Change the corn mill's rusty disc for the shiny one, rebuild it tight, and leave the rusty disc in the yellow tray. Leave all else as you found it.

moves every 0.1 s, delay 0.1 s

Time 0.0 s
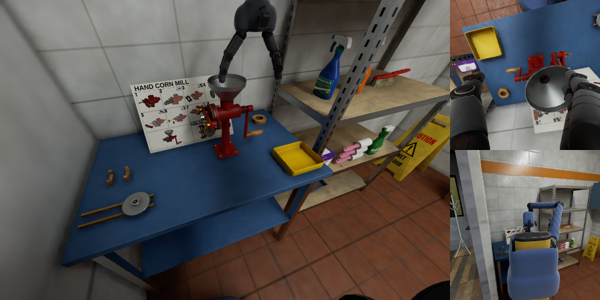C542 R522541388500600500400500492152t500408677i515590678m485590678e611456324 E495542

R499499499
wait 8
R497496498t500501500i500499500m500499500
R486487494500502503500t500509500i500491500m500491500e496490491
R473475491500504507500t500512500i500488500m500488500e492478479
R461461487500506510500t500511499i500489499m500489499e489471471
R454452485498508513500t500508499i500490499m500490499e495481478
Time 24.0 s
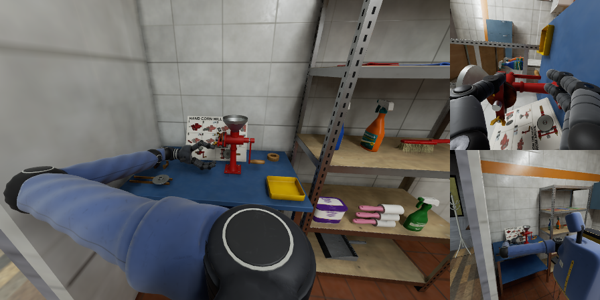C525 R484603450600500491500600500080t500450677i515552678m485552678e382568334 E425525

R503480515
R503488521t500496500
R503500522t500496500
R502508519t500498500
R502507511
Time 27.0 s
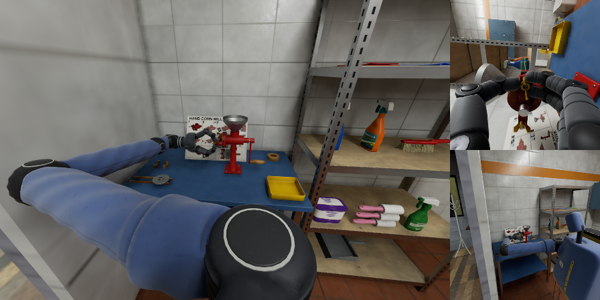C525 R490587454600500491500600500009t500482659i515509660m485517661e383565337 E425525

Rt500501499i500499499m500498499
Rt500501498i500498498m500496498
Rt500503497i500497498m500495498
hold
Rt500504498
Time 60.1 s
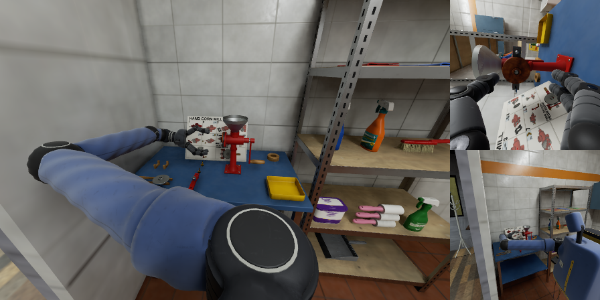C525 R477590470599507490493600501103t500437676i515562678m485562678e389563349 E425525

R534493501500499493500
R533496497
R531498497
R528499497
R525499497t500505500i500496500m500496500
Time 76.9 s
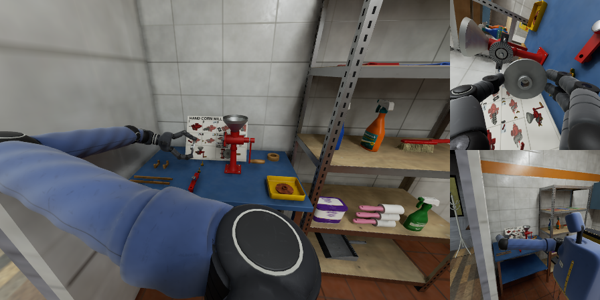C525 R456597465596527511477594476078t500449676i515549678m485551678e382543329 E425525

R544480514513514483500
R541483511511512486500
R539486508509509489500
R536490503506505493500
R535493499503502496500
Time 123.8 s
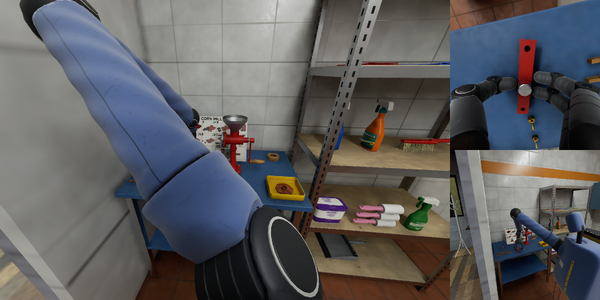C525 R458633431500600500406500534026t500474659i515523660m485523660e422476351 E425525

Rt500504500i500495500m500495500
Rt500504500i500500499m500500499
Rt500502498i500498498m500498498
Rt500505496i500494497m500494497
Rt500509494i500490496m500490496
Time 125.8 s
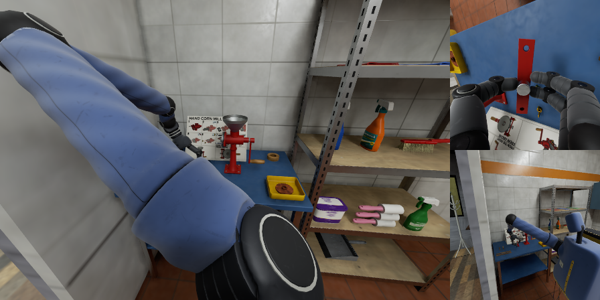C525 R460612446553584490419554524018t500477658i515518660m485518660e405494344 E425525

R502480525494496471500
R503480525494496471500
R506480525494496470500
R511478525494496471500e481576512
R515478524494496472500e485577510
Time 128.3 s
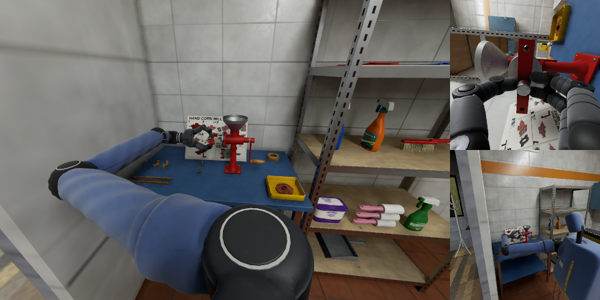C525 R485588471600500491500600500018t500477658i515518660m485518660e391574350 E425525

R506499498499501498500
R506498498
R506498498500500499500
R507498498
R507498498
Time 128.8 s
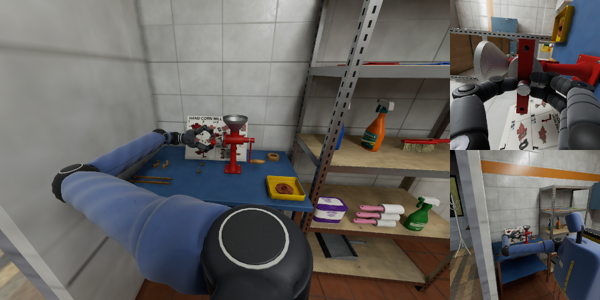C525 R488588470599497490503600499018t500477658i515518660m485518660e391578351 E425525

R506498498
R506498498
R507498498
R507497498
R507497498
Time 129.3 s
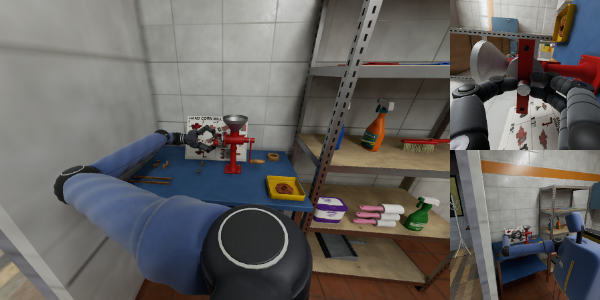C525 R491588470599497490503600499018t500477658i515518660m485518660e392579351 E425525

R506498498
R506498498
R506498498
R507498498
R507498498
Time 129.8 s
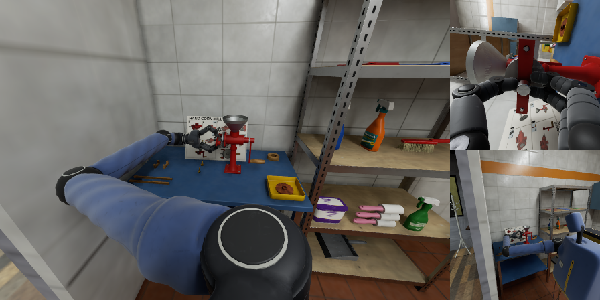C525 R494588470599497490503600499018t500477658i515518660m485518660e392580352 E425525

R507498498
R506497498
hold
hold
R502498498t500509496i500492496m500492496
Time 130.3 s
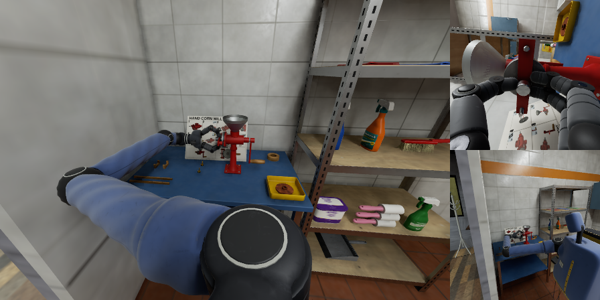C526 R496588470599497490503600499018t500477658i515518660m485518660e392580352 E425525

Rt500504498i500496498m500496498
R501498498t500499500i500500501m500500501
R499498498t500498500i500502500m500502500
R493498499t500497500i500503500m500503500
R486498501t500496500i500504500m500504500
R473498502t500492500i500511500m500511500
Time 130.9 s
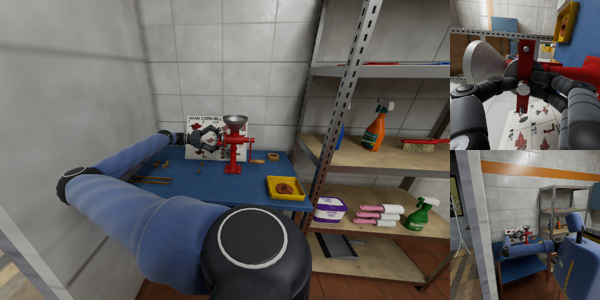C525 R494588470599497490503600499024t500474658i515521660m485521660e392579351 E425525

R463500503500500502500t500502500i500502500m500502500
R459505505501501509500e501460511
R462509507503501516500i500496499e507438519
R472511508504501521500e513424522
R480512506504501524500m500499500e518420521
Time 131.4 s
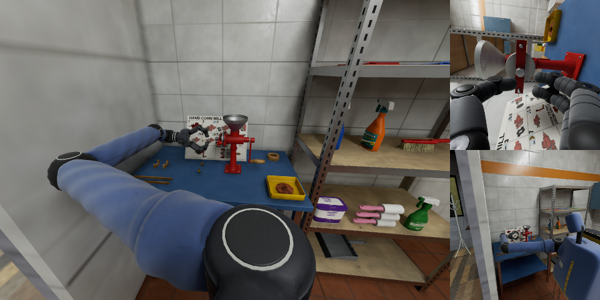C526 R474592473599512490488599501026t500475658i515524660m485523660e392556354 E425525

R486515506504501526500i500499500
R488516505504501528500
R492516504504501528500
R494516504504501529500
R497517503504501530500
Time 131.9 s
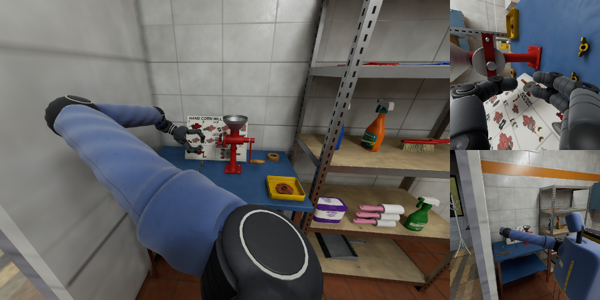C525 R467602476583555491445583508025t500476658i515523660m485523660e405518362 E425525

R499517502504501530500
R501517500504501529500
R502517500504501529500
R503517500504501529500e551461522
R504518500504501529500e553467524
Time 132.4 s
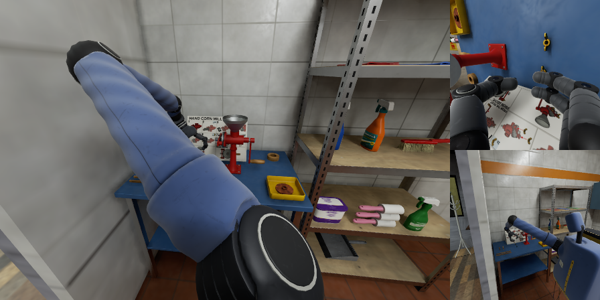C525 R465612478549587494414549514025t500476658i515523660m485523660e423494368 E425525

R504518500504501527500e553474525
R503516500503501524500e551481525
R503516500503501519500e541492523
R503517499502501513500
R503513499501500507500
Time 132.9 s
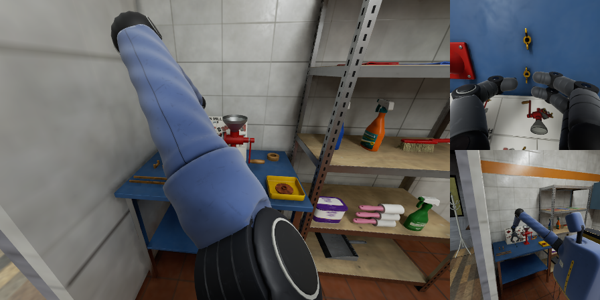C526 R464624479504600500402504518024t500476658i515522660m485523660e448480379 E425525

R502505499
hold
R501498498
hold
R501505499
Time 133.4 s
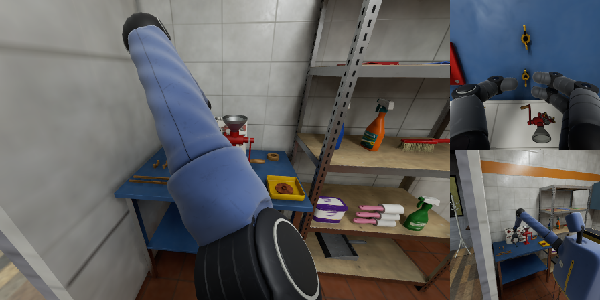C526 R464627478500600500402500517024t500476658i515522660m485523660e450480380 E425525

R501514499
R501520498500499501500
R500521498
R501515498
hold
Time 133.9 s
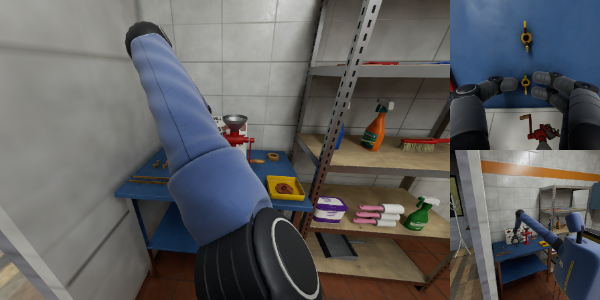C526 R464636478499600500401500516024t500476658i515522660m485523660e449486383 E425525

hold
hold
hold
hold
R500499500
hold
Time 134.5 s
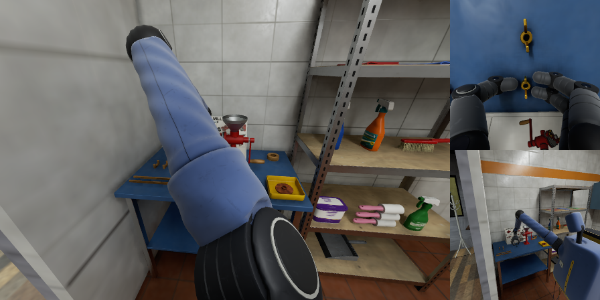C526 R464636478499600500401499516024t500476658i515522660m485523660e449486383 E425525

hold
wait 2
R500499499m500499500
Rt500505500i500495500m500495500
hold
Rm500495500
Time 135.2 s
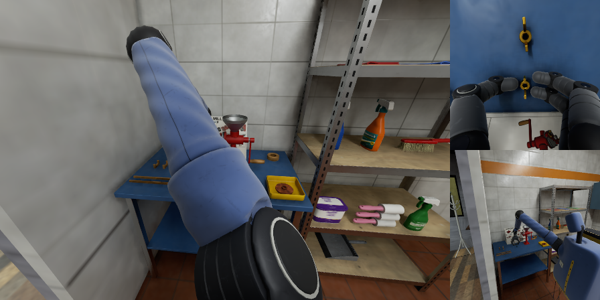C526 R464637478499600500401499516020t500478658i515520660m485520660e449486383 E425525

Rt500503500i500495500m500495500
Rt500503500i500495500m500495500
Rt500503500i500495500m500495500
R501499499t500499500i500495500m500498500
Ri500495500m500500499
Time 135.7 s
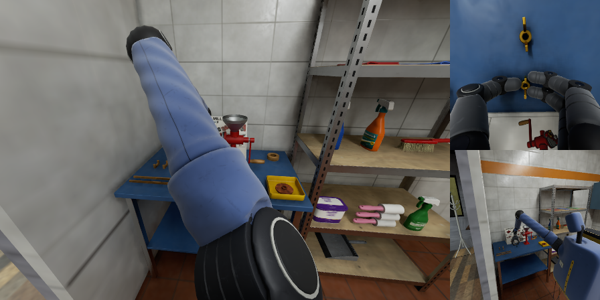C526 R464637479499600500401499516009t500482659i515513660m485515661e449486384 E425525

R501500498i500495500
Ri500495500
R501500499t500502500i500501500m500498500
Rt500504498i500501499m500496499
Rt500505498i500500499
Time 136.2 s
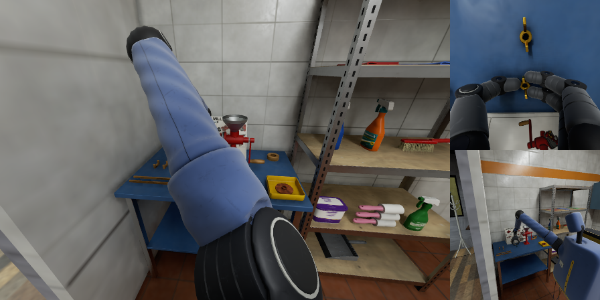C525 R464637479499600500401499516008t500482658i515510660m485514660e449486384 E425525

R500500499i500498499m500496499
Rt500504499
hold
hold
R501486499500499498500
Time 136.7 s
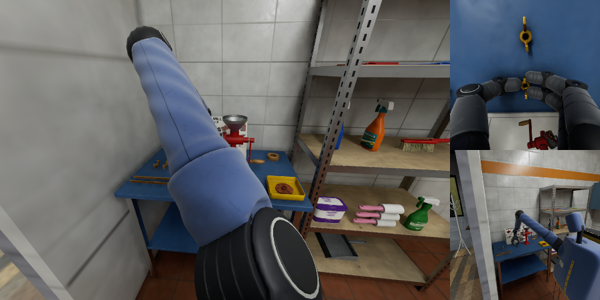C525 R464637479499600500401499516007t500483658i515509659m485514660e449486384 E425525

R500473499499499496500
R499467500497497490500i500497499m500495498
R499468502495496483500i500498499
R498472504494495478500
R498475505493494475500i500498499
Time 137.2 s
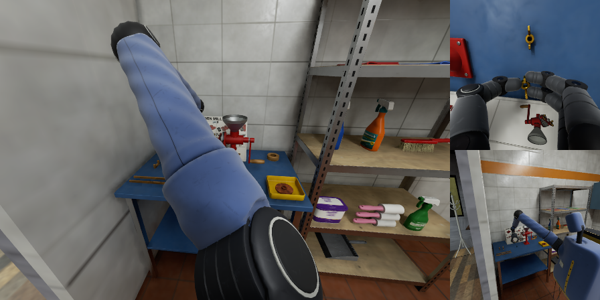C525 R464624479517598496402517511006t500483658i515509660m485514660e442485378 E425525

R498477505492494473500
R498477504492494473500
R499477504492493473500
R499477504493493473500
R500477503493494472500
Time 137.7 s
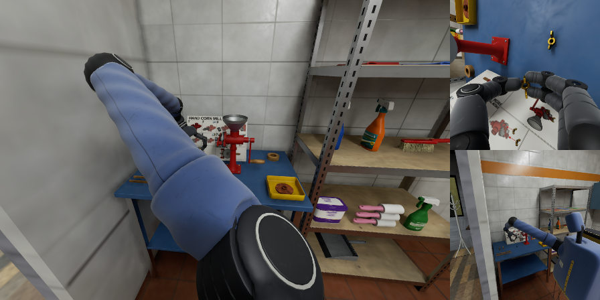C526 R465612482560579488420560495006t500483658i515509660m485514660e423502374 E425525

R502477503492494472500
R505477503492494473500
R509477503493494473500
R513477502493494474500
R517477501493494475500
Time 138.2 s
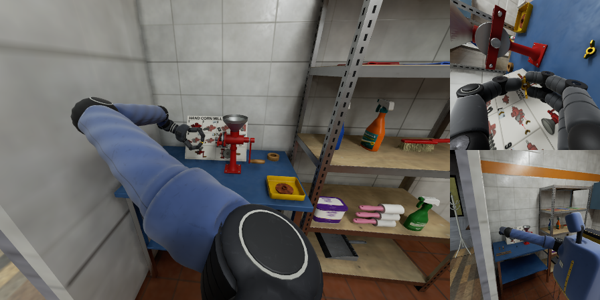C526 R468599484591541489458588479006t500483658i515509660m485514660e407531370 E425525

R520478500493494476500
R523480500494495478500
R527483499496496483500
R532488498497497488500e503558502
R533492496e508542505
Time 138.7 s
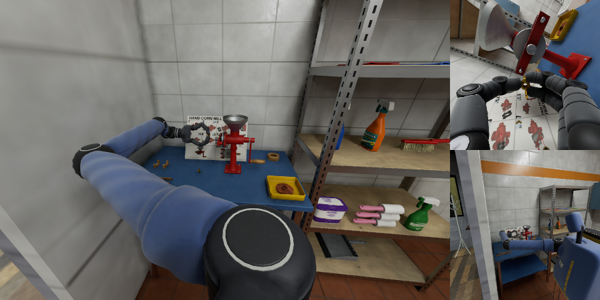C526 R482588485600504495494594466006t500483658i515509660m485514660e399571364 E425525

R530496496e509527506
R519498497500500499500e506513505
hold
hold
R501498498
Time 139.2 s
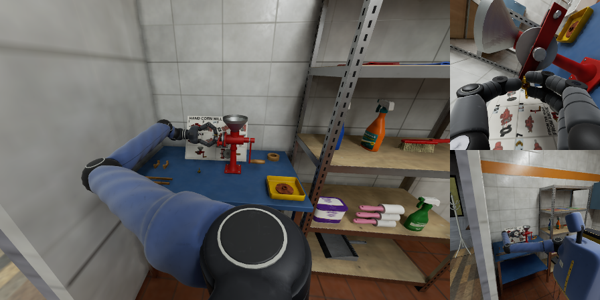C526 R490588484600502495497594466006t500483658i515509660m485514660e400579365 E425525

hold
R502497499500501501500
R503497500501502502500
hold
hold
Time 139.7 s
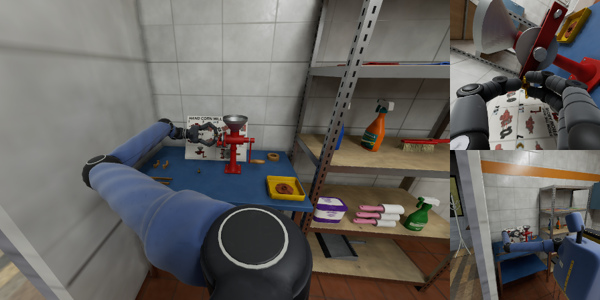C526 R491587484600504493494594467006t500483658i515509660m485514660e401576366 E425525

R500498498500500501500m500494497
hold
hold
R502497498
hold
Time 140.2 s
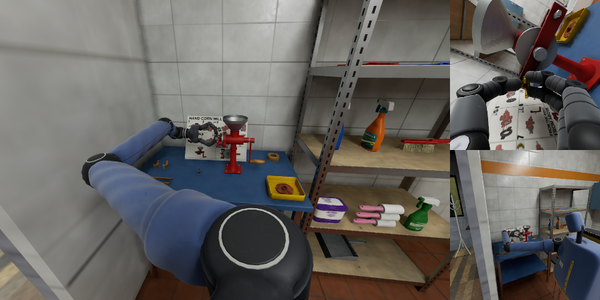C526 R491587484600504493494594466006t500483658i515509660m485514660e401575366 E425525

R503497498501500500500
R504498498504500499500
R505498498508500499500
R504499498512501499500
R505498498515501499500
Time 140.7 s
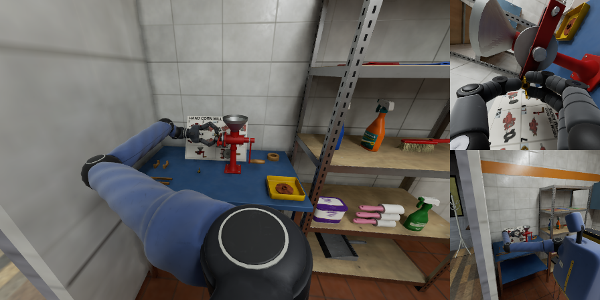C526 R492587484600504494495596474006t500483658i515509660m485514660e401576365 E425525

R505498498517500499500
R505499498517500499500
R504499498515501500500
R503498498513501500500
R503498498511500500500
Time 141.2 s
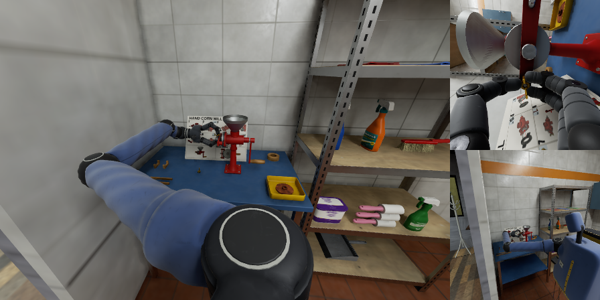C526 R494588484600505493495600505006t500483658i515509659m485514660e399573364 E425525

R500498499507500500500
R498498499
R498498499t500503500i500499500
Rt500502500m500495497
Rt500503499
Rm500494496
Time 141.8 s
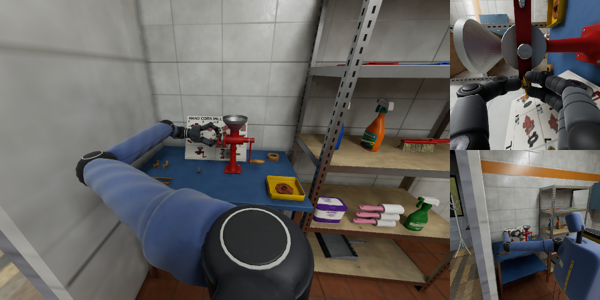C526 R493588484600505493496599511007t500483659i515509660m485514661e399572364 E425525

Rm500495497
Rt500501500i500499500m500498499
R499498499t500499500i500501500m500501500
R498499499499500500500t500498500i500502500m500502500
R497502499499500499500t500497500i500504500m500503500
R497503499498500499500t500496500i500505500m500504500
R497504499t500490500i500514500m500510500
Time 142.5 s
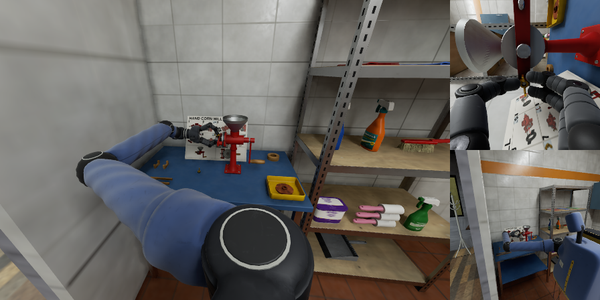C525 R492588484600504493496599510012t500480659i515512660m485517661e399572364 E425525

R498503499498501500500t500482500i500520500m500517499
R498503498498501499500t500483507i500526511m500523511
R497503498498500499500t500478516i500527517m500520515
R496504498498500500500t500483515i500521515m500520515
R496503497498501500500i500511507
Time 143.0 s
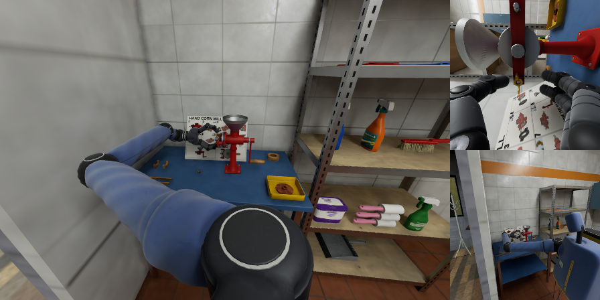C526 R490591484600503492498600505066t500455671i515544674m485543673e399574364 E425525

R497503497498501499500t500496503i500504502
R497503497498500499500t500498501
R497503497498500500500t500500499i500501501
R496503495498500500500t500499500
R496504494498501500500
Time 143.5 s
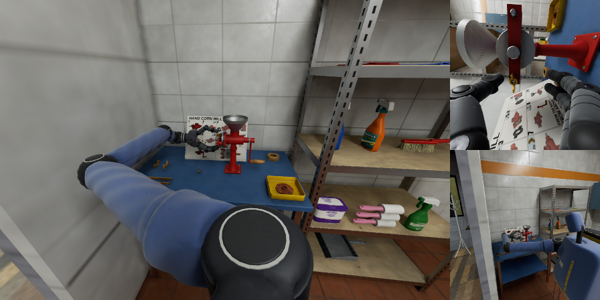C526 R487594483600501492499600501083t500447676i515552678m485552678e399575363 E425525

R497510491
R499517488
R500521492
R501523501t500502500
R503519512500500500500
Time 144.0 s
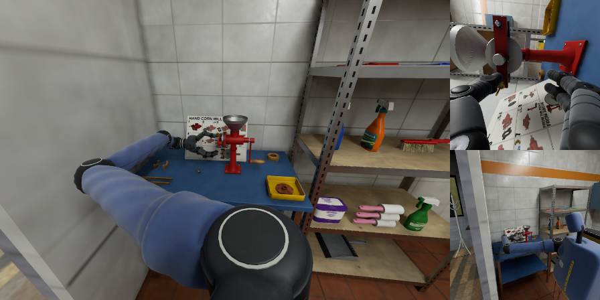C525 R486604480600501491499600500086t500444677i515552678m485552678e399578363 E425525

R503512520t500504500
R503501523
R504489522t500503500
R503479515
R502473506t500499500
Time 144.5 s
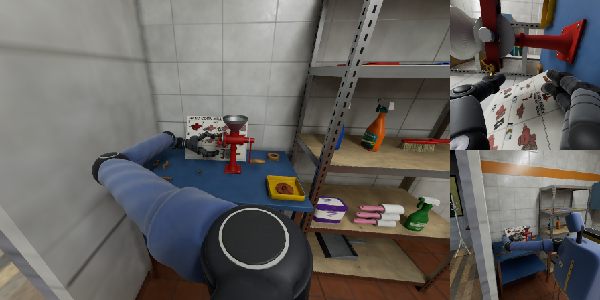C526 R487603491600501491499600500080t500450677i515552678m485552678e405575372 E425525

R501473494t500497500
R500476484t500496500
R499486477t500495500
R498496474t500495500
R499509477t500496500
